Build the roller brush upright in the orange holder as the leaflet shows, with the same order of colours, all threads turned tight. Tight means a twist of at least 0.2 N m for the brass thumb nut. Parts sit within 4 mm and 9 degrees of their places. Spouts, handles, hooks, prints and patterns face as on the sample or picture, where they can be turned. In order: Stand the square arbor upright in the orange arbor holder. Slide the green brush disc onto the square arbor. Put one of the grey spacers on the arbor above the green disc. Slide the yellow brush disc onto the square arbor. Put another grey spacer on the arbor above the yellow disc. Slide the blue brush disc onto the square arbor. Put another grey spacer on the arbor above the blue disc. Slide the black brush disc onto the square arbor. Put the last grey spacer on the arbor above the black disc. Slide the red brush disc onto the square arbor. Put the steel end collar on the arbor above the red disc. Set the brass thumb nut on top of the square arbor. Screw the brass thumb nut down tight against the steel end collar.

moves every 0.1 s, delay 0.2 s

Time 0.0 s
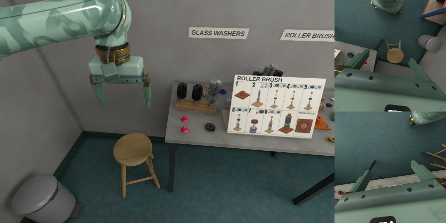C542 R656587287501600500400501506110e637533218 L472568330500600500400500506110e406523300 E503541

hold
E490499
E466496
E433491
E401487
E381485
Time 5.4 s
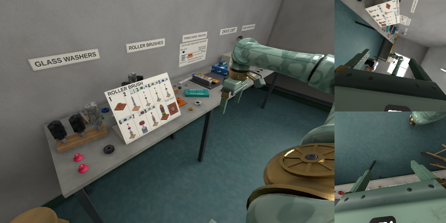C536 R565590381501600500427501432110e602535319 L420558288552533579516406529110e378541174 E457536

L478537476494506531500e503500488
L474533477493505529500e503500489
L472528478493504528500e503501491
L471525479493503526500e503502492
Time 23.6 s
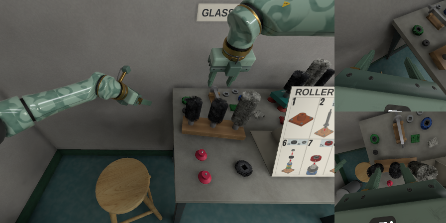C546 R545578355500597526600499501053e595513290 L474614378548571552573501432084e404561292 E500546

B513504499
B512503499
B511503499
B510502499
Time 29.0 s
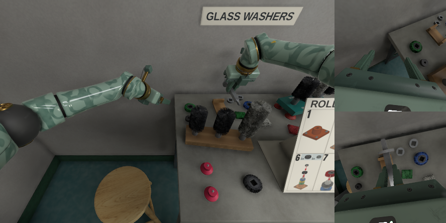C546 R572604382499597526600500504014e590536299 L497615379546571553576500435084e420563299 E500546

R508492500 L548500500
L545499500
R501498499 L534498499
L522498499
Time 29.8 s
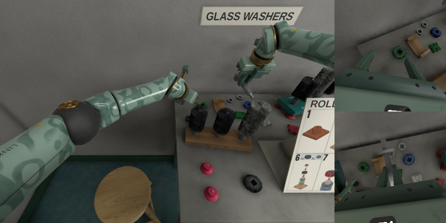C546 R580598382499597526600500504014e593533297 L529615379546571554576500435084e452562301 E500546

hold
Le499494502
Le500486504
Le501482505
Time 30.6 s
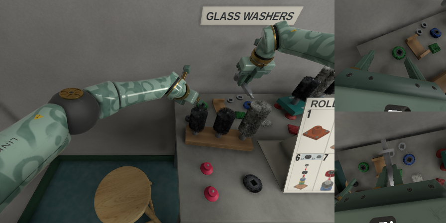C546 R580598382499597526600500504014e593533297 L529615379546571554576500435084e453553302 E500546

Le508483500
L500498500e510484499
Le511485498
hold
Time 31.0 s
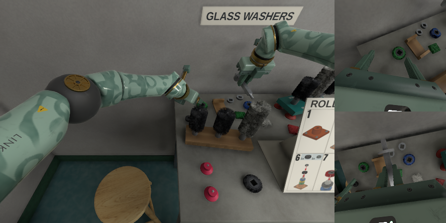C546 R580598382499597526600500504014e593533297 L529615379546571553576500435084e456547303 E500546

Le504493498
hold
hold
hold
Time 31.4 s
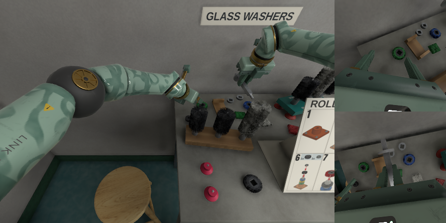C546 R580598382499597526600500504014e593533297 L529615379546571553576500435084e459543302 E500546

R499488491497503503500 L488498502500497500497e491496502
R498477483493507507500 L476497505499495500494e482493504
R498466474489511510500 L463494506497494501500e472493506
R497458468486513513500 L454493508496493502497e465494506
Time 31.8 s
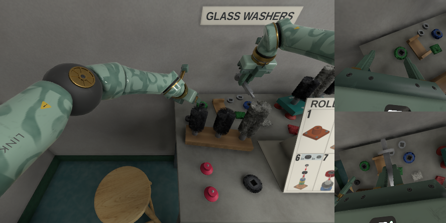C546 R580595379496597523600504501014e593532296 L526614380544571554578500437078e458542302 E500546

R496453465484515515500 L449493510497491502500e463495504
R496453464484515515500 L449494510497491502496e465496502
R496452464484515515500 L449493510496491502500
R496452464484515515500 L449493510496491502497
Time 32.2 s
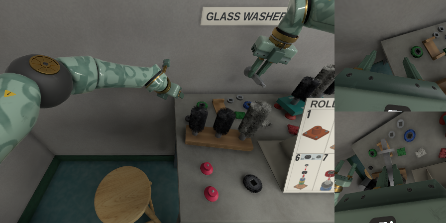C546 R579575365478597503594522475014e600521291 L504612385534575556585500448071e440539305 E500546

R496451465484515516500 L449492511496491502500
R495452466483516516500 L449493510496491501497
R495457469482516516500 L450493510497491501500
R495464473482516517500 L452493509497492502500
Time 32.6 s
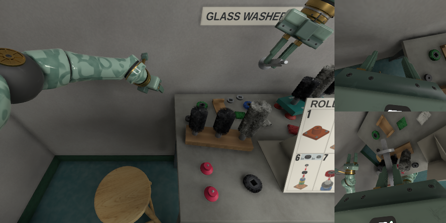C546 R577557352458590491581533451014e605516286 L484609389526579555591499458065e432537305 E500546

R496475480482517518500 L463495507497494502500
R496484486482517518500 L477496504498496501500
R496491491482517517500e514513491 L488498502499497501500
R496493493482517517500e515513489 L495498501
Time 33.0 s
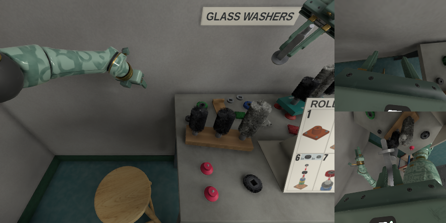C546 R575544342434573483556534425014e611515281 L466607393519582554595499468065e424536304 E500546

R497494494483518517500
R498495495483518517500
R499494496483517517500
R499494496484516517500
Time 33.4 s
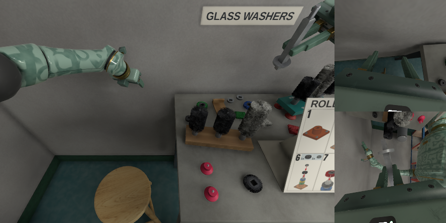C546 R573541340414550488526521406014e618521276 L464607394517583554595500470065e423535303 E500546

R499495497487513513500
R499497498491509509500
R499498498495505505500
hold
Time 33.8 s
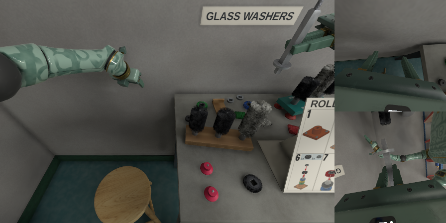C546 R573540339404529499502503400014e625528268 L464606394517583554595500470065e423535303 E500546

hold
hold
B500499500
B500494500
B500487500
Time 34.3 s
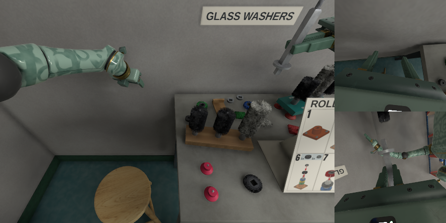C546 R573540338404526501500500400014e627529266 L464607394517582554595500470065e423535303 E500546

B500480500
L501499499 B500474500
B500468500
B500462500
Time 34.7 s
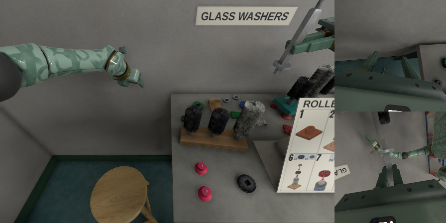C546 R573540338404527500500500400014e625529266 L464607394517582554595500470065e422535303 E500546

B500457499
B499452499
B499448500
B500445500
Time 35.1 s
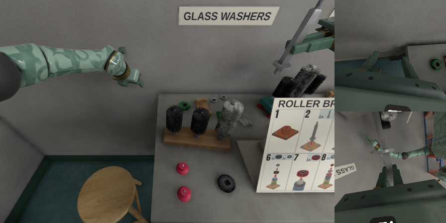C546 R573540338404527500500500400014e624529266 L464607393517582554595500470065e420535303 E500546

B500443499
B500441499
B500440500
B499440500
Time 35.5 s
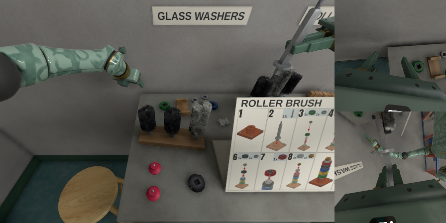C546 R573540338404527500500500400014e623529266 L464607393517583554595500470065e420535303 E500546

B499441499
B500442499
B500444500
B500447500
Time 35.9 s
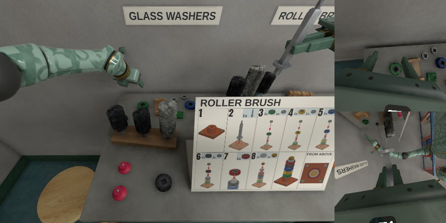C546 R573540338404526500500500400014e623529266 L464606394517582554595500470065e419535303 E500546

R499498499 B500450499
B499455499
B499460500
B500466500
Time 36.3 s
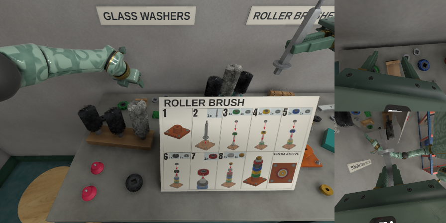C546 R573540338404526500500500400014e624529266 L464607393517583554595500470065e420535303 E500546

B500471500
B500477500
B500484500
B500491500
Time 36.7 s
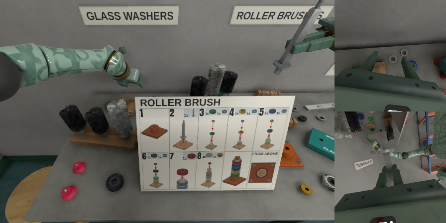C546 R573540338404526500500500400014e625529266 L464607393517583554595500470065e421535303 E500546

hold
hold
hold
hold
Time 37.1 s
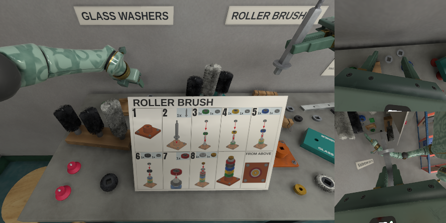C546 R573540338404526500500500400014e626529266 L464607393517583554595500470065e423535303 E500546

hold
R507508498 L492501497500494500500
R514519497 L483503495500488500505
R522530496 L475504493500482500500e488497497
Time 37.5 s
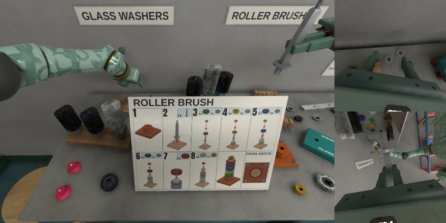C546 R573540338404526500500500400014e626529266 L464607393516583554596500471065e423535303 E500546

R528538495 L469505491500477500504e485501496
R529542494 L466507490500474500500e487502496
R528543492 L465507490501474500504e490502497
R526545488 L465508489501474500500e493502498
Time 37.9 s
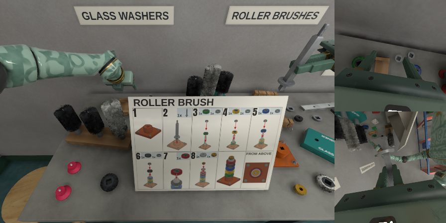C546 R583554337403526501500500400014e628534265 L452609390500582557600500500074e418534302 E500546

R522544484 L465506489500473500504e496503499
R517544479 L466506488500474500500e496504499
R514544475 L468507489500476500500
R511543473 L475505491500481500500
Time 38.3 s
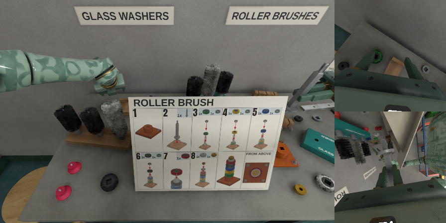C546 R594574331403526501499500400014e629540264 L437612386478582553592500539082e415535301 E500546

R510540474 L484502494500487500500
R508531479 L492501496500494500500
R505521486 L496501498500498500500
R502510493
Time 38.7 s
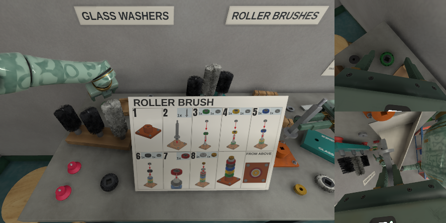C546 R599592320403526501499500400014e631546258 L427614383466582546580499561082e414536301 E500546

R500503497
R500500499
hold
hold
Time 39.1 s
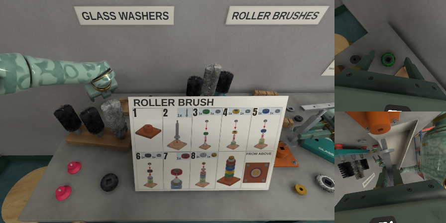C546 R600596317403526500500500400014e631548257 L427614383465582546579500561082e414536301 E500546

hold
R499501500
R499503500500500499500
R499504500
R499504500
R500505500
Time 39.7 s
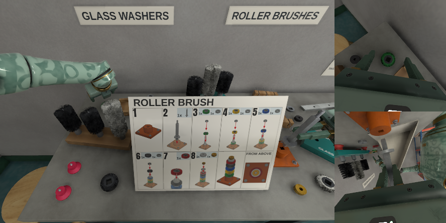C546 R600598317404527500500500400014e631549257 L427614383465582546579500561082e414536301 E500546

R500505499
R500504499
R500503499 L500499499
R500504500
